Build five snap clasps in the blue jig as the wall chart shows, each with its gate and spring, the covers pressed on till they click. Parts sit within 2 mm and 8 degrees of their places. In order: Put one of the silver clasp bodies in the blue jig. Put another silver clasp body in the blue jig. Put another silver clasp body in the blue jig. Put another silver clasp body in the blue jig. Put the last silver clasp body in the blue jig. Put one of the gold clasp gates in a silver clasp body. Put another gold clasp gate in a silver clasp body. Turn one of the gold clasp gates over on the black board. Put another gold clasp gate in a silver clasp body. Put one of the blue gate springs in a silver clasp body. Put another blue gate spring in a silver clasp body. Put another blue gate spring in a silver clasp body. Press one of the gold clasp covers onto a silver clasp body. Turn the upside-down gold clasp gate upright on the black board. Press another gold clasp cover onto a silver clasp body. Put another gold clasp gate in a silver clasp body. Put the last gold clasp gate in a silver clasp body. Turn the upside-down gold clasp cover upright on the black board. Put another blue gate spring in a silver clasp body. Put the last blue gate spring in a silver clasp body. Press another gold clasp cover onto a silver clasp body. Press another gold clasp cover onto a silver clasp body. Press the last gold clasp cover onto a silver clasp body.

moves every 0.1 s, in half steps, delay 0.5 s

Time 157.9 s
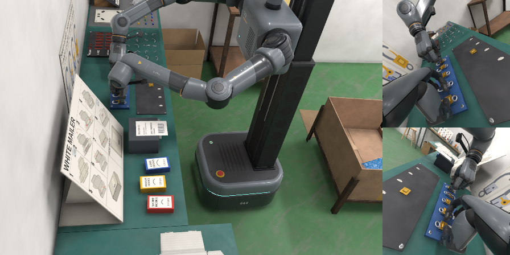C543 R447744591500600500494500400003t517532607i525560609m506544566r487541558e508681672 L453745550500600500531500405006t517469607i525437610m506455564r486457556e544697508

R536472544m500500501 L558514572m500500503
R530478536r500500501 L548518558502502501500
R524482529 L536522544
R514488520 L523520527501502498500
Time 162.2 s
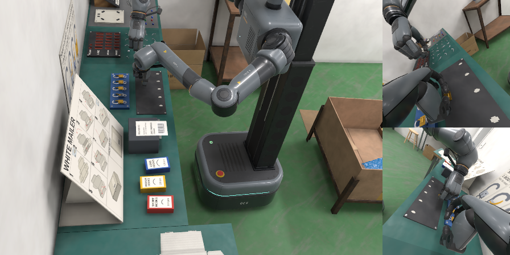C543 R464728613500600500493500400004t517532607i525561609m506544575r487540567e521667701 L471744576500600500528500404000t517464608i525443609m506456566r487459559e549701504

L477514480
L487510489
L495506496
hold
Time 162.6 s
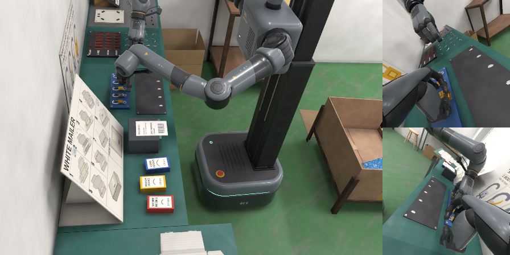C543 R464728613500600500493500400004t517532607i525561609m506544575r487540567e521667701 L456744564501600501528500404000t517464608i525443609m506456564r487458557e543698510

hold
hold
hold
hold
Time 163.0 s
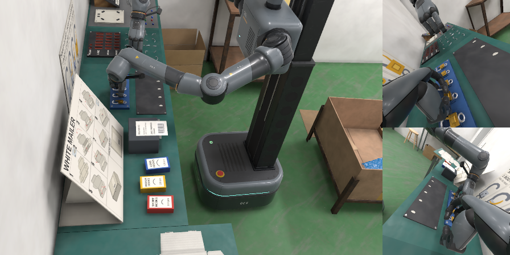C543 R464728613500600500493500400004t517532607i525561609m506544575r487540567e521667701 L450747559500600501528500404000t517464608i525443609m506455563r487458557e539697514

hold
L502502501500496500500
L502504501500492500500
L500504500
L500504500
L499506502
hold
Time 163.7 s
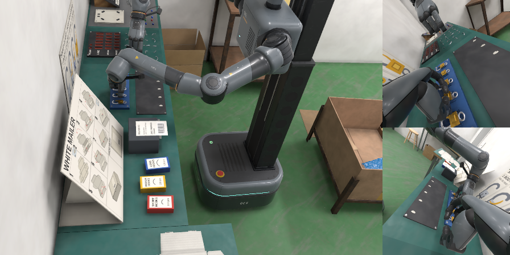C543 R464728613500600500493500400004t517532607i525561609m506544575r487540567e521667701 L450747559500600500528500404000t517464608i525443609m506455563r487458557e539697514

L500502500
hold
hold
hold
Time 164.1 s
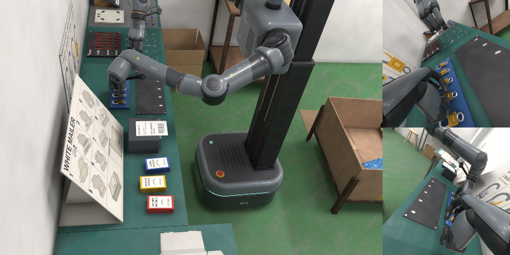C543 R464728613500600500493500400004t517532607i525561609m506544575r487540567e521667701 L450748559500600500532500405000t517464608i525443609m506455563r487458557e540698513

hold
L500508500e501496498
L500516500
L501520498
L501526498
L501528498
L501526498
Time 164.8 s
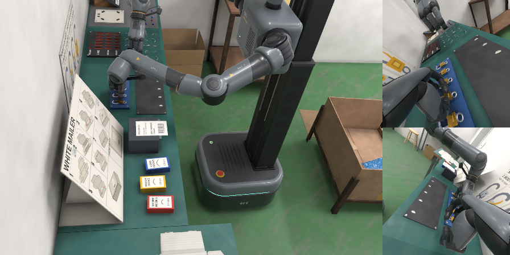C543 R464728613500600500493500400004t517532607i525561609m506544575r487540567e521667701 L450749559500600500532500405000t517464607i525443609m506455563r487458557e540698514

hold
hold
L501516498
L501508498
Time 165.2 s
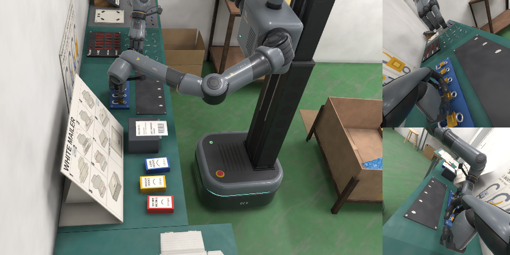C543 R465728613499600500493500400004t517532607i525561609m506544575r487540567e521667701 L450749559499600501532501405000t517465607i525443608m506455563r487458557e540698514

L501500498
L500494500
L500494500
hold
hold
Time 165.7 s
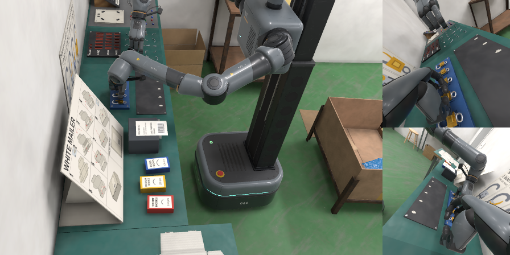C543 R465728613499600500493500400004t517532607i525561609m506544575r487540567e521667701 L450749559500600501532501405000t517465606i525443608m506455563r487458557e540698514

hold
hold
hold
hold
